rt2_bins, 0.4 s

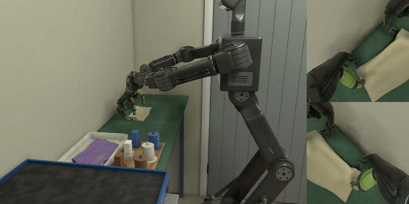R 582 -262 33, -22 -3 -98, 97 13 -22, 53, tips 15 13 124, 23 80 125, 6 81 125, -10 40 66, -21 39 59. L 590 -72 32, -22 3 -98, -96 17 22, 53, tips 15 -13 124, 23 -81 126, 6 -81 126, -10 -40 66, -22 -39 60. Base. Camera 177 1385 532, 17 -94 -28, -98 -17 -2

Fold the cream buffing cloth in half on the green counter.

0 133 128 130 129 120 128 116 128 128 128 128 128 128 128 128 128 128 128 128 128 128 128 132 128 130 126 119 128 115 128 128 128 128 128 128 128 128 128 128 128 128 128 128 128 128 128 128
